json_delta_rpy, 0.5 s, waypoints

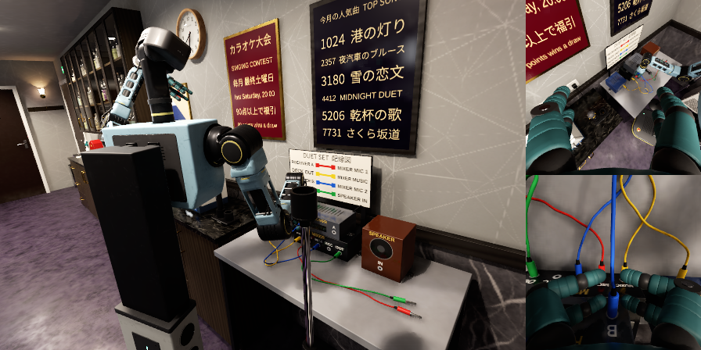R 444 -252 102, 1 0 -100, 28 96 1, 15, tips 19 -16 109, 19 15 109, -19 17 109, -19 -17 109. L 468 267 696, 33 -68 -66, -90 -43 0, 112, tips 19 66 131, 19 -66 131, -19 -66 131, -19 66 131. Base. Camera -528 -589 651, 86 43 -28, 42 -90 -8

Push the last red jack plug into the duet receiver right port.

{"right": {"position": {"x": -6.3, "y": -0.4, "z": 16.7}, "rotation": {"roll": 0.0, "pitch": -0.2, "yaw": -0.5}, "grip": 0.34, "thumb": {"thumb_x": 0.0, "thumb_y": -11.7, "thumb_z": 3.3}, "index": {"index_x": 0.0, "index_y": 12.7, "index_z": 3.0}, "middle": {"middle_x": 0.0, "middle_y": 11.1, "middle_z": 3.3}, "ring": {"ring_x": 0.0, "ring_y": -10.6, "ring_z": 3.3}}, "left": {"position": {"x": 0.0, "y": -0.1, "z": 0.1}}}
